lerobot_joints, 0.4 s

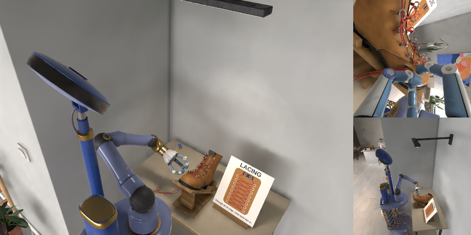R joints -86 67 -68 112 -4 62 154, 420 23 1026, 6 -93 -37, -67 -31 68, 14, tips 0 12 117, 14 8 132, -14 8 133. Torso joints 583. Base. Camera -517 -618 2174, 65 50 -57, 62 -79 2
{"j1.pos": -85.6, "j2.pos": 66.9, "j3.pos": -67.8, "j4.pos": 112.1, "j5.pos": -4.4, "j6.pos": 61.5, "j7.pos": 154.2, "grip.pos": 10, "thumb_x.pos": 0.0, "thumb_y.pos": 12.0, "thumb_z.pos": 117.2, "index_x.pos": 14.0, "index_y.pos": 8.4, "index_z.pos": 132.4, "middle_x.pos": -14.1, "middle_y.pos": 8.0, "middle_z.pos": 132.8, "t1.pos": 583.4, "forward.pos": 0.0, "left.pos": 0.0, "turn_left.pos": 0.0}

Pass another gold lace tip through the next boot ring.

{"j1.pos": -85.2, "j2.pos": 67.1, "j3.pos": -67.8, "j4.pos": 112.7, "j5.pos": -4.4, "j6.pos": 60.4, "j7.pos": 154.2, "grip.pos": 14, "thumb_x.pos": 0.0, "thumb_y.pos": 22.9, "thumb_z.pos": 104.2, "index_x.pos": 14.8, "index_y.pos": 7.9, "index_z.pos": 132.8, "middle_x.pos": -14.2, "middle_y.pos": 8.2, "middle_z.pos": 132.4, "t1.pos": 583.4, "forward.pos": 0.0, "left.pos": 0.0, "turn_left.pos": 0.0}
